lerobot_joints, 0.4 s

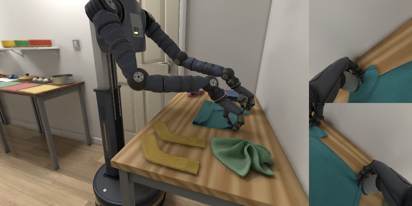R joints 30 9 -37 67 2 -54 37, 632 -111 814, 4 0 -100, 100 -1 4, 0, tips 17 46 120, 21 59 124, 4 56 124, -12 55 122, -27 57 109. L joints 43 4 -32 41 9 -42 25, 706 141 815, 4 0 -100, -100 1 -4, 0, tips 17 -47 120, 20 -61 125, 4 -58 123, -12 -57 122, -28 -59 109. Torso joints 813. Base. Camera 569 -894 1172, -35 88 -32, 93 37 -2
{"right_j1.pos": 29.8, "right_j2.pos": 9.1, "right_j3.pos": -36.5, "right_j4.pos": 66.8, "right_j5.pos": 1.9, "right_j6.pos": -54.2, "right_j7.pos": 36.5, "right_grip.pos": 0, "right_thumb_x.pos": 16.6, "right_thumb_y.pos": 46.3, "right_thumb_z.pos": 119.8, "right_index_x.pos": 20.6, "right_index_y.pos": 59.5, "right_index_z.pos": 124.5, "right_middle_x.pos": 3.6, "right_middle_y.pos": 56.0, "right_middle_z.pos": 123.6, "right_ring_x.pos": -12.5, "right_ring_y.pos": 55.0, "right_ring_z.pos": 121.6, "right_little_x.pos": -27.4, "right_little_y.pos": 57.0, "right_little_z.pos": 109.2, "left_j1.pos": 42.6, "left_j2.pos": 4.3, "left_j3.pos": -32.1, "left_j4.pos": 41.5, "left_j5.pos": 8.7, "left_j6.pos": -42.3, "left_j7.pos": 25.1, "left_grip.pos": 0, "left_thumb_x.pos": 16.8, "left_thumb_y.pos": -46.6, "left_thumb_z.pos": 119.6, "left_index_x.pos": 20.4, "left_index_y.pos": -60.7, "left_index_z.pos": 124.6, "left_middle_x.pos": 4.5, "left_middle_y.pos": -57.5, "left_middle_z.pos": 123.4, "left_ring_x.pos": -12.3, "left_ring_y.pos": -57.0, "left_ring_z.pos": 121.6, "left_little_x.pos": -27.8, "left_little_y.pos": -58.7, "left_little_z.pos": 109.1, "t1.pos": 812.5, "forward.pos": 0.0, "left.pos": 0.0, "turn_left.pos": 0.0}

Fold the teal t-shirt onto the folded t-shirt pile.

{"right_j1.pos": 29.8, "right_j2.pos": 9.0, "right_j3.pos": -36.6, "right_j4.pos": 66.1, "right_j5.pos": 2.1, "right_j6.pos": -54.1, "right_j7.pos": 36.3, "right_grip.pos": 0, "right_thumb_x.pos": 18.6, "right_thumb_y.pos": 66.5, "right_thumb_z.pos": 110.2, "right_index_x.pos": 19.7, "right_index_y.pos": 40.2, "right_index_z.pos": 117.8, "right_middle_x.pos": 4.3, "right_middle_y.pos": 48.6, "right_middle_z.pos": 120.9, "right_ring_x.pos": -12.5, "right_ring_y.pos": 52.0, "right_ring_z.pos": 121.6, "right_little_x.pos": -27.2, "right_little_y.pos": 54.1, "right_little_z.pos": 109.2, "left_j1.pos": 42.4, "left_j2.pos": 4.2, "left_j3.pos": -32.2, "left_j4.pos": 40.9, "left_j5.pos": 8.6, "left_j6.pos": -42.4, "left_j7.pos": 25.1, "left_grip.pos": 0, "left_thumb_x.pos": 18.5, "left_thumb_y.pos": -65.3, "left_thumb_z.pos": 109.8, "left_index_x.pos": 20.5, "left_index_y.pos": -42.9, "left_index_z.pos": 118.4, "left_middle_x.pos": 4.4, "left_middle_y.pos": -50.3, "left_middle_z.pos": 121.4, "left_ring_x.pos": -12.3, "left_ring_y.pos": -53.9, "left_ring_z.pos": 121.7, "left_little_x.pos": -27.8, "left_little_y.pos": -57.0, "left_little_z.pos": 109.1, "t1.pos": 811.9, "forward.pos": 0.0, "left.pos": 0.0, "turn_left.pos": 0.0}
